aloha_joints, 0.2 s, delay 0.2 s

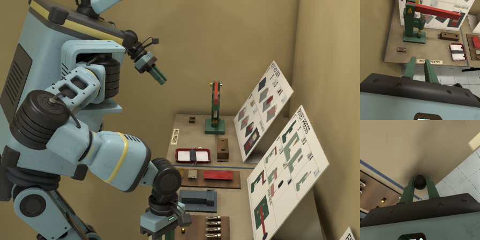R joints 108 133 -122 126 -110 60 -118, 103 -556 26, 0 -1 -100, -90 -43 1, 30. L joints 78 82 -63 133 -111 44 -162, 456 277 198, 55 -42 -72, -60 -80 0, 23. Torso joints 441. Base. Camera -321 -1544 781, 40 85 -35, 91 -42 1
[1.359, 1.437, -1.106, 2.315, -1.935, 0.774, -2.831, 0.21, 1.885, 2.321, -2.129, 2.194, -1.928, 1.048, -2.056, 0.27, 0.441, 0.000, 0.000, 0.000]

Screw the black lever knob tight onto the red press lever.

[1.358, 1.434, -1.108, 2.313, -1.937, 0.775, -2.830, 0.21, 1.864, 2.305, -1.939, 2.289, -1.833, 1.197, -2.012, 0.00, 0.442, 0.000, 0.000, 0.000]
